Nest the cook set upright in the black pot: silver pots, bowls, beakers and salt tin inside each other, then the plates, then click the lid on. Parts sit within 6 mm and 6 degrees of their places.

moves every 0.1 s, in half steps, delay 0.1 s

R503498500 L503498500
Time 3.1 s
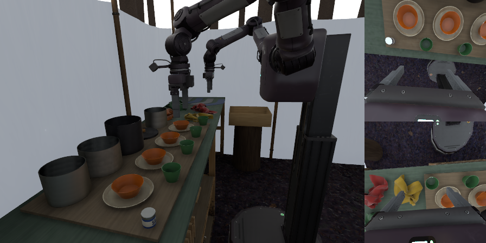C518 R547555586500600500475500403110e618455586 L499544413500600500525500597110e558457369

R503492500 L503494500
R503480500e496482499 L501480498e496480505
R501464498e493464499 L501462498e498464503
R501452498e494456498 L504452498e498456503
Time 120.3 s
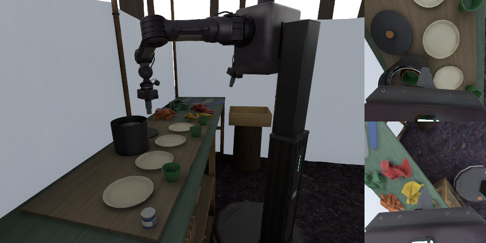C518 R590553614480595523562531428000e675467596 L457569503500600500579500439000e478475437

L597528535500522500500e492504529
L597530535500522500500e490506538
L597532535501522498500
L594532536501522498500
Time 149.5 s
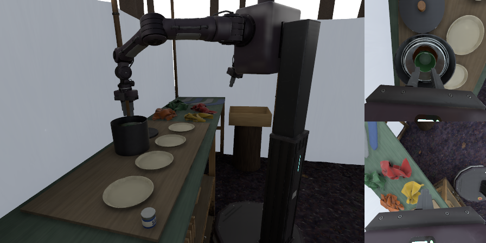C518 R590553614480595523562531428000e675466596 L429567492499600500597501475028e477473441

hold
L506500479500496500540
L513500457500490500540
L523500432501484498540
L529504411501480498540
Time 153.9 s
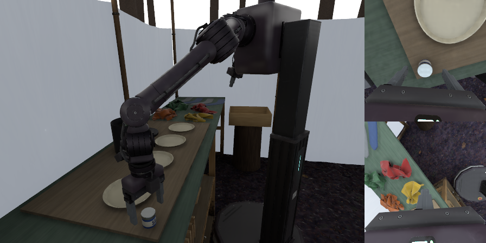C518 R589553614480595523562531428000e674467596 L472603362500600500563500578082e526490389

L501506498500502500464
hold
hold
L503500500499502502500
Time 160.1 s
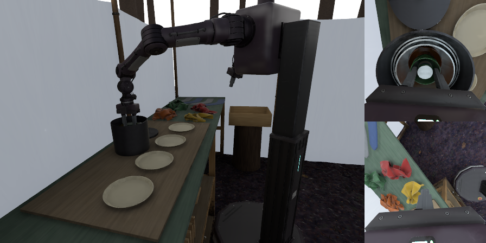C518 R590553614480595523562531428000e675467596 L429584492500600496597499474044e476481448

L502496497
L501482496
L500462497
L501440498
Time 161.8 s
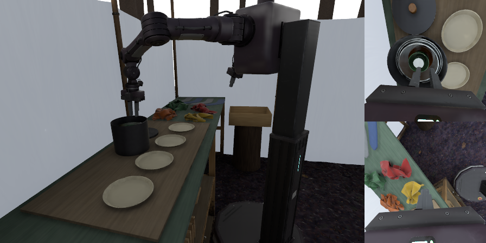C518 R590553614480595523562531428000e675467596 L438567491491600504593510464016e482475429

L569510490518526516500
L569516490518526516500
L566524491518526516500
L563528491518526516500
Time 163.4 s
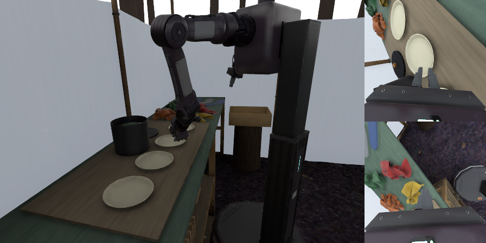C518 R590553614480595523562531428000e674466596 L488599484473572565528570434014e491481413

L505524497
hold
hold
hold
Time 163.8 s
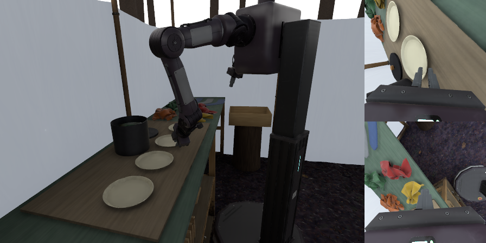C518 R590553614480595523562531428000e675466596 L489605484473571566527571435014e490487416

L497510508
L493520515
L492522519
L494520518
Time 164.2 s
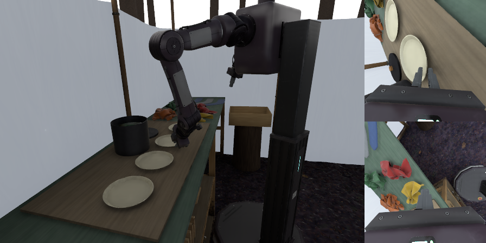C518 R590553614480595523562531428000e675466596 L488608487473571565527571435014e489489418

L493512515
L494502511
hold
L500500500
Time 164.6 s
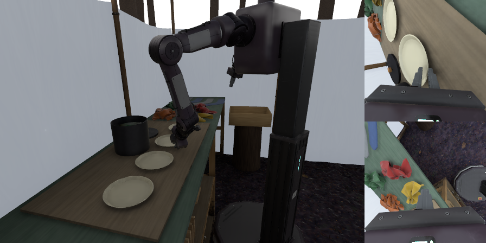C518 R590553614480595523562531428000e675466596 L487610490473571565527571435014e488492420

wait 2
L502500497500500500486
L502502494
L502504494
L502504497
L502502497
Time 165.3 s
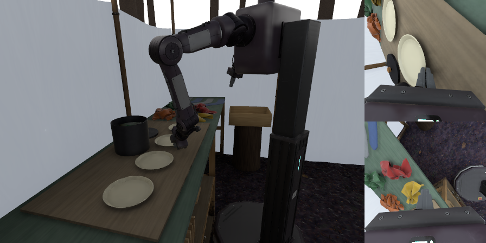C518 R590553614480595523562531428000e675466596 L487611489473571565527571435001e488492421

L501498496
L501482496
L501458498
L500428500500498500500
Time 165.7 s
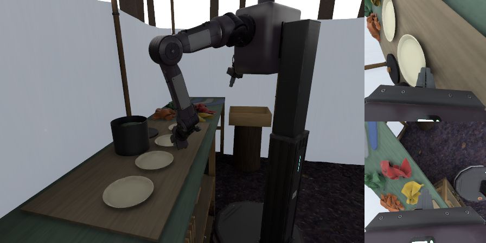C518 R590553614480595523562531428000e675466596 L487609489473571565527570434001e488491420

L500406497498496499500
L500396497500490497500
L500396497498486496500
L498396496495484496500
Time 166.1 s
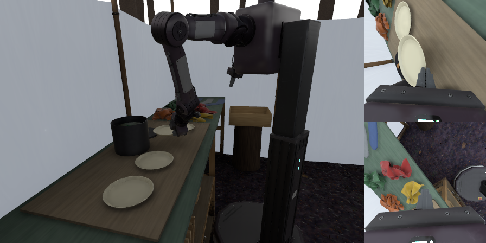C518 R590553614480595523562531428000e675466596 L487591489471572563531569435001e495476408

L492396497495484496500
L478402493495486496500
L456412488497484498500
L430436483497484498500
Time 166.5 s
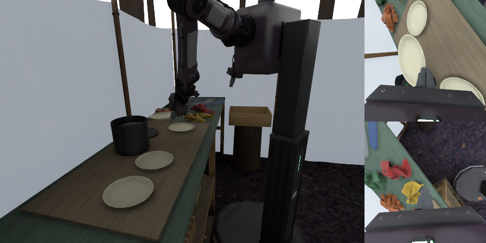C518 R590553614480595523562531428000e674466596 L485568488466576555540565435001e509458398

L409462480495484496500
L397484475495484496500
L396496477497484498500
L399500477497486498500
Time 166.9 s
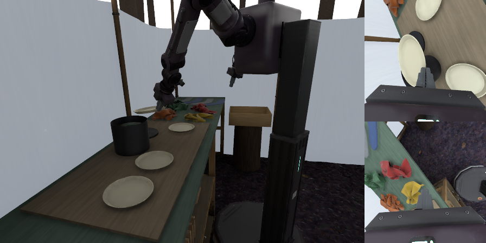C518 R590553614480595523562531428000e674466596 L466558484462579548550561439001e514455396

L406500477495486496500
L428498482497488498500
L453498489497492500500
L478498493
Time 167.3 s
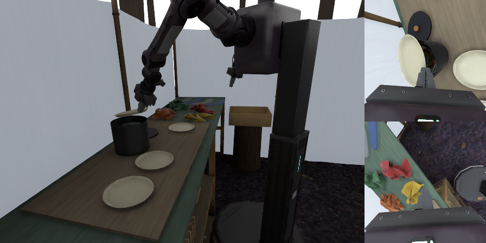C518 R589553614480595523562531428000e675466596 L446559479460582541558557442001e508459399

hold
hold
L502498497502500501500
hold
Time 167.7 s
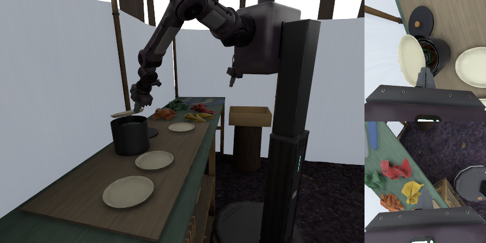C518 R590553614480595523562531428000e675466596 L443559479459582539559557443001e507460399

hold
L503516500499500502500
L503534500497500500500
L501544498
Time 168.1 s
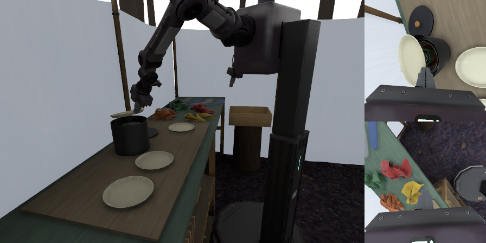C518 R590553614480595523562531428000e675466596 L443560479459582539559557443001e506460400

L501542498
L502534497
L500522500
L500510500
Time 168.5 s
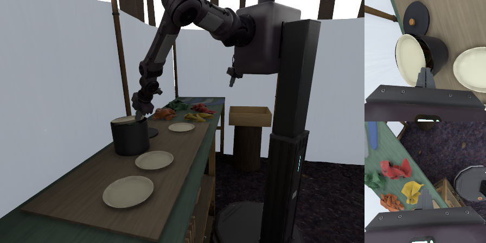C518 R590553614480595523562531428000e675466596 L443569478459583539559556442001e502463402

hold
hold
hold
L501498498500500500513
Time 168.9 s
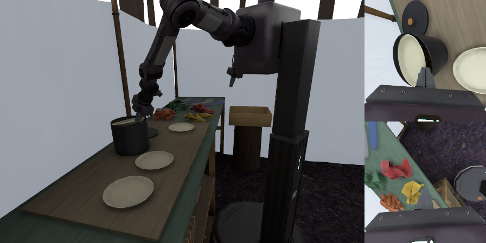C518 R590553614480595523562531428000e675466596 L443571479459583538559556442001e502464403

hold
hold
hold
hold
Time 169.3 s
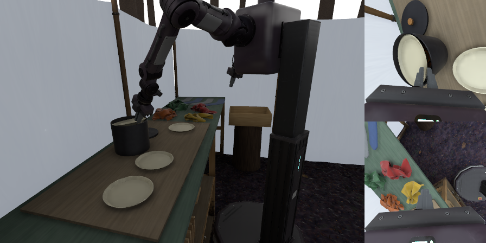C518 R590553614480595523562531428000e675466596 L443571479460583538559556442014e502464403

L501500498
hold
L505500494
L511498489e508500493
L515496487
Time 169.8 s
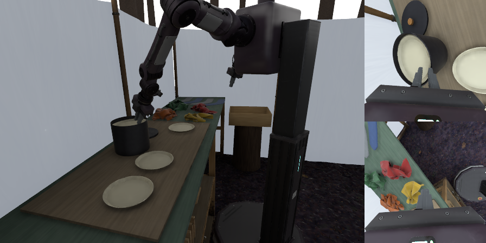C518 R590553614480595523562531428000e675466596 L443571478459583538559556442014e502464402

L513492487502502501500
L511478489502504501500
L514464495502504501500
L524466509502506501500
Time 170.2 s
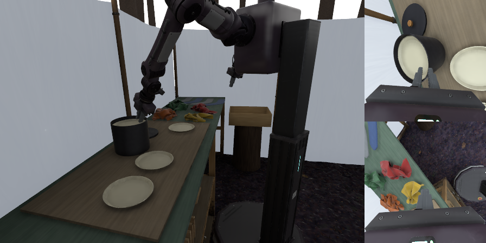C518 R590553614480595523562531428000e674466596 L446567476460582540558557441014e505461400

L534480522503506502500
L540500534503506502500
L544518545504508501500
L552530556504512501500
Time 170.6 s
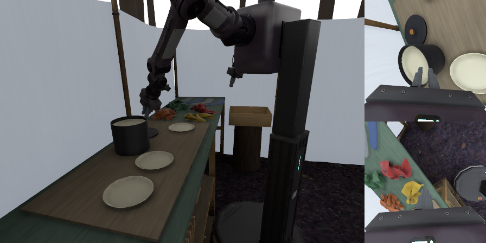C518 R590553614480595523562531428000e674466596 L453564482460581543554559440014e507459399

L561536568505512504500
L566538572505512504500
L568540572506512502500
L567538570506512502500
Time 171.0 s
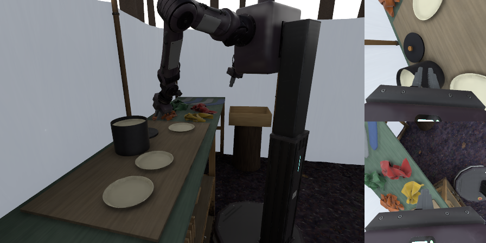C518 R590553614480595523562531428000e674466596 L465572495463579549548561437014e499466404

L567538570505514504500
L567538573505514504500
L567540573505512504500
L567540570506512505500
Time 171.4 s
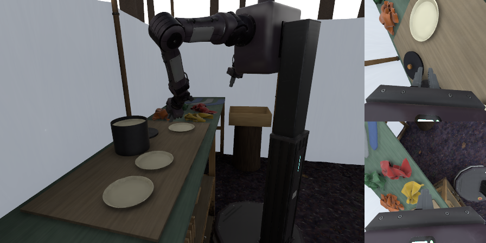C518 R590553614480595523562531428000e674466596 L482582514467576556539565435014e491479414

L567538570508512503500
L565538569506512502500e483570563
L565540569505512504500e487568569
L556548562505512504500
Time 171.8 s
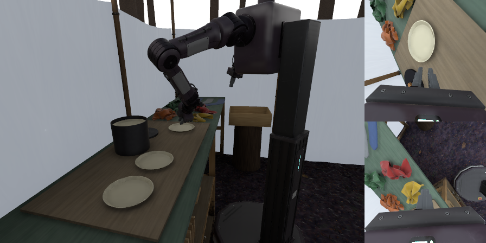C518 R590553614480595523562531428000e675466596 L495590528470573562532569435014e486496427

L547558547504510501500
L529554525
L512542507
L503520500
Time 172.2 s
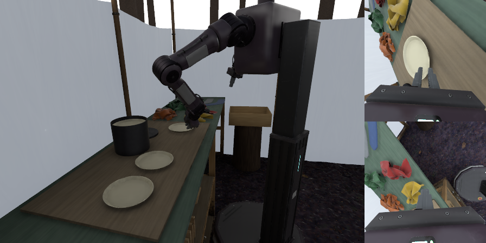C518 R590553614480595523562531428000e675467596 L505603540473571566527571435014e487510439

L500506497
hold
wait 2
L500498497
hold
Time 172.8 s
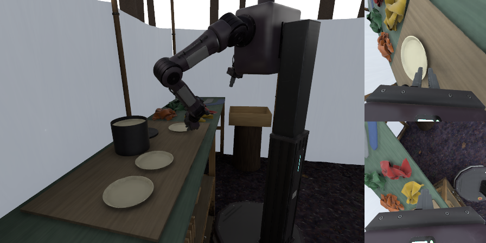C518 R590553614480595523562531428000e675467596 L505605540473571566527571435014e487511441

L498498496
hold
hold
hold
L496510505
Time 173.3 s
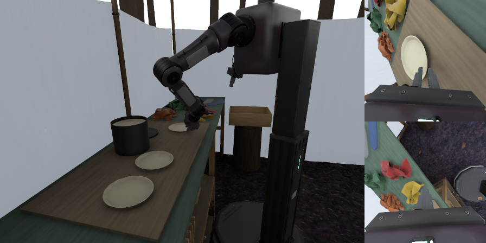C518 R590553614480595523562531428000e675467596 L505604540473571566527571435014e487511440

L492522514
L492524519
L491518518
L493510515
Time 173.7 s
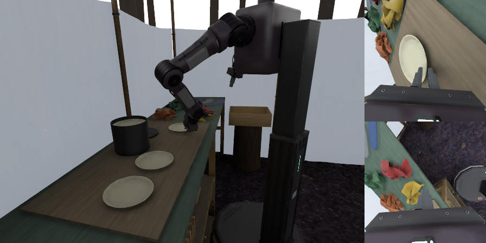C518 R590553614480595523562531428000e675467596 L504608542473571566527571435014e488514443

L494504511
L496500505
hold
hold
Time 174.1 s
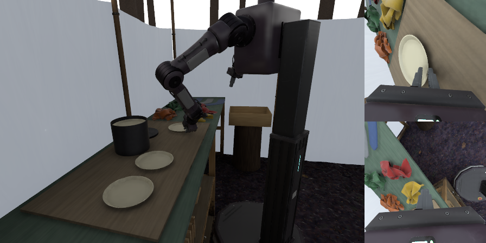C518 R590553614480595523562531428000e675467596 L502610545473571566527571435014e488515446

hold
L501500496500500500486
L501502496
L502504494
L502506494
L503506492
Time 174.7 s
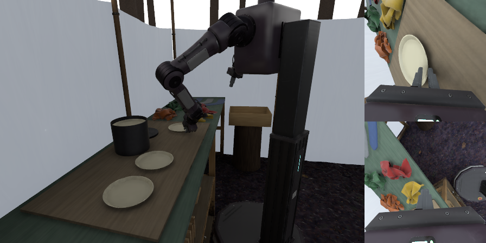C518 R590553614480595523562531428000e675467596 L502610545473570566527571435012e488515445

L501500496
L501482496
L498460493
L487434487500498500500
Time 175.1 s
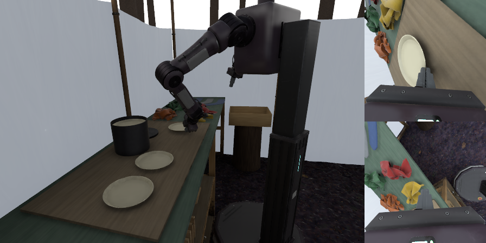C518 R590553614480595523562531428000e675467596 L503608544473571565527570434001e488515445

L478420473500496500500e481444460
L464418459498492499500
L452428447497490498500
L446434440498488499500
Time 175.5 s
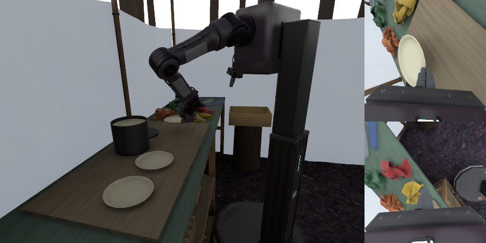C518 R590553614480595523562531428000e675467596 L497592537471572563530569434001e485503435

L444436438498488499500
L444436438497488498500
L443436437497486498500
L444438438497488498500
